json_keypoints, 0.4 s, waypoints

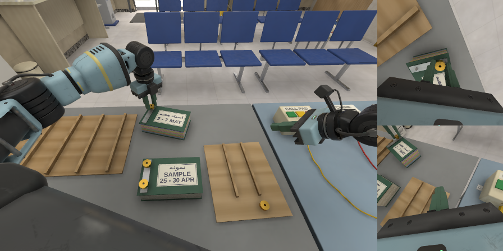R 581 -138 142, 39 63 -67, 85 -52 2, 0. L 619 328 79, -1 0 -100, 91 -41 -1, 24. Base. Head 18 48. Camera 190 24 506, 64 20 -74, 31 -95 0
{"right": {"points": [533.3, -213.1, 222.6, 572.1, -132.8, 141.6, 589.2, -143.2, 141.9]}, "left": {"points": [619.5, 327.7, 198.7, 638.5, 319.3, 78.5, 598.6, 336.9, 78.9]}, "base": [0.0, 0.0, 0.000], "head": [0.311, 0.839]}

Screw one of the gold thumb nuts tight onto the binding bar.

{"right": {"points": [533.1, -212.9, 222.8, 571.8, -132.6, 141.8, 589.0, -143.0, 142.2]}, "left": {"points": [619.6, 327.2, 198.7, 624.4, 308.5, 78.6, 612.4, 347.6, 79.0]}, "base": [0.0, 0.1, 0.000]}
